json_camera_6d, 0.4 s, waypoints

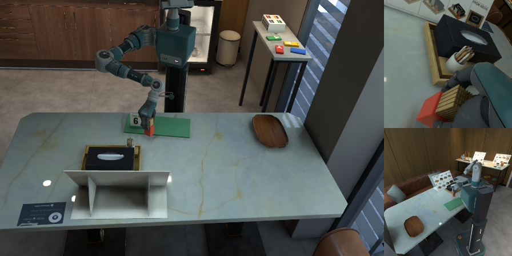R -234 -14 1877, -6 81 59, -47 49 -73, 35, tips 15 21 125, 24 71 126, 6 71 125, -10 43 56, -22 42 51. Base. Camera 2065, 9 -77 -64
{"arm": {"position": [-0.234, -0.014, 1.877], "rotation": [0.879, 0.323, -0.351, -0.473, 0.493, -0.730], "gripper": 0.035, "thumb": [0.015, 0.021, 0.125], "index": [0.024, 0.071, 0.126], "middle": [0.006, 0.071, 0.125], "ring": [-0.010, 0.043, 0.056], "little": [-0.022, 0.042, 0.051]}, "base": [0.000, 0.000, 0.000]}

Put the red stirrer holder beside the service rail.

{"arm": {"position": [-0.333, 0.004, 1.825], "rotation": [0.650, 0.468, -0.599, -0.754, 0.295, -0.587], "gripper": 0.020, "thumb": [0.016, 0.038, 0.121], "index": [0.023, 0.060, 0.124], "middle": [0.006, 0.061, 0.122], "ring": [-0.010, 0.042, 0.056], "little": [-0.021, 0.042, 0.051]}, "base": [0.000, 0.000, 0.000]}
